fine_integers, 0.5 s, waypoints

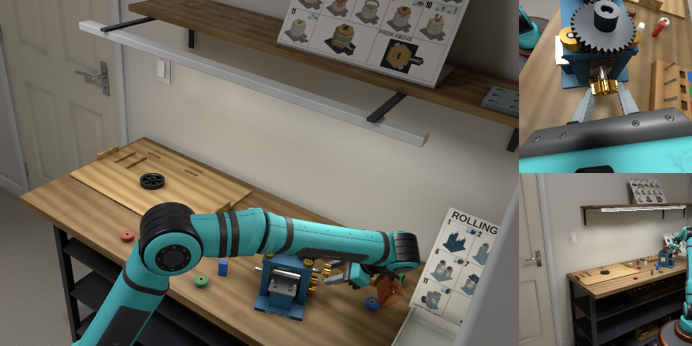R 669 -321 104, -11 69 -71, 85 43 29, 40. Base. Camera -253 -735 1014, 68 51 -53, 64 -77 9
66918,-32084,10394,-12105,-22416,-8329,4001,0,0,0

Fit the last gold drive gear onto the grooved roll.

65685,-29624,10486,-12100,-22416,-8341,3012,-5,-8,-1
